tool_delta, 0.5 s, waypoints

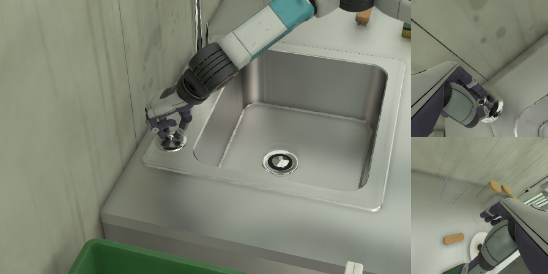R 426 708 1550, 0 100 0, -46 0 89, 93, tips 15 -10 122, 21 103 119, 4 105 123, -13 105 119, -28 101 98. L -100 916 1083, 0 100 0, 95 0 -33, 14, tips 15 -31 122, 23 -59 122, 6 -60 122, -8 -29 70, -17 -30 61. Camera 1900, -2 65 76, 100 3 0

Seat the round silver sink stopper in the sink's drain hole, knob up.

R501498499500500500500 L504507500500500500487t500493498i499503499m500503499r500501495l501499498
